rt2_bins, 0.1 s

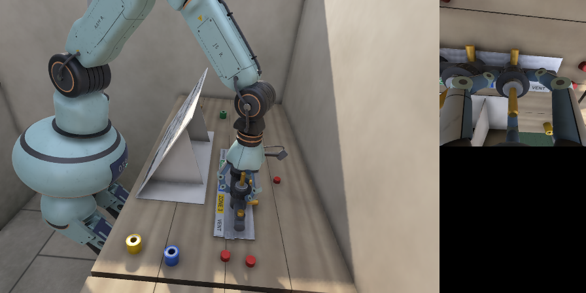R 442 -190 67, 0 0 -100, -43 -90 0, 51, tips 0 -34 146, 29 17 146, -29 16 146. Base. Camera 370 -713 521, 1 85 -53, 100 4 8

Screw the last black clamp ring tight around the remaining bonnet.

0 128 128 129 128 129 89 189 128 128 128 128 127 128 129 129 127 128 128 128
